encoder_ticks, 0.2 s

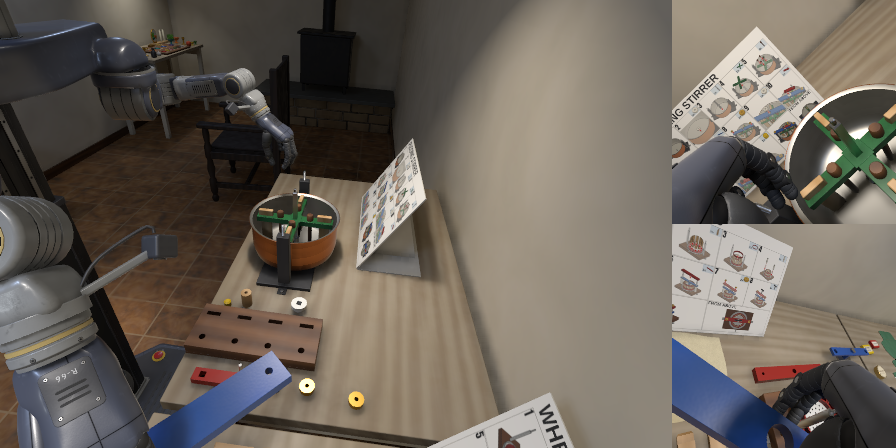R joints 80 85 -72 108 56 -94 63, 451 -424 306, -1 -1 -100, 74 -67 0, 40, tips 15 19 125, 24 73 126, 6 73 126, -10 43 56, -22 42 51. L joints 105 79 -82 119 80 -65 6, 381 371 249, 1 0 -100, -99 14 -1, 24, tips 15 -27 124, 23 -66 126, 7 -66 126, -10 -40 66, -21 -39 60. Torso joints 630. Base. Camera 634 -543 696, -6 82 -57, 99 12 7
2956,3014,1230,3279,2685,980,2762,40,15,19,125,24,73,126,6,73,126,-10,43,56,-22,42,51,3237,2947,1112,3405,2964,1311,2112,24,15,-27,124,23,-66,126,7,-66,126,-10,-40,66,-21,-39,60,630,0,0,2048

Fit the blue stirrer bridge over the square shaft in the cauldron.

2932,3015,1228,3304,2683,961,2794,25,15,31,123,23,68,125,6,67,123,-11,42,56,-21,41,52,3259,2843,1175,3405,2923,1211,2066,25,15,-27,124,23,-66,126,6,-67,126,-10,-40,66,-21,-39,59,631,0,0,2048
